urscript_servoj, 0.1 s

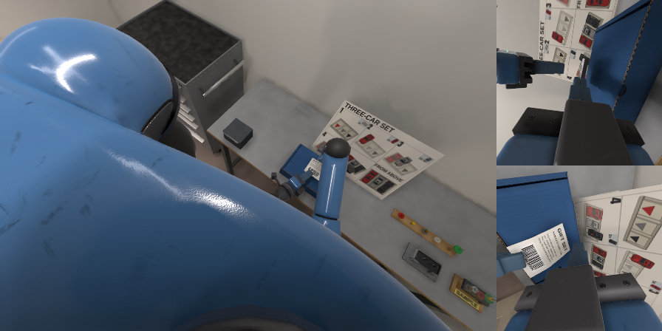R joints -28 13 95 -11 -85 -65, 556 -12 164, 42 1 -91, 91 2 42, 0. L joints -46 -16 90 82 31 -162, 453 -2 128, 95 -24 -17, -18 0 -98, 0. Torso joints 787. Base. Camera 74 36 887, 29 24 -93, 63 -77 0
servoj([-0.4861, 0.2269, 1.6529, -0.1921, -1.4844, -1.1314]) # right
rq_move(255) # right
servoj([-0.7966, -0.2819, 1.5662, 1.4318, 0.5439, -2.8329]) # left
rq_move(255) # left
set_torso([0.787])
set_base([0.000, 0.000, 0.0000])

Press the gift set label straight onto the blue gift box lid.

servoj([-0.4850, 0.2212, 1.6183, -0.1922, -1.4447, -1.1247]) # right
servoj([-0.7923, -0.2708, 1.5360, 1.3987, 0.5427, -2.7957]) # left
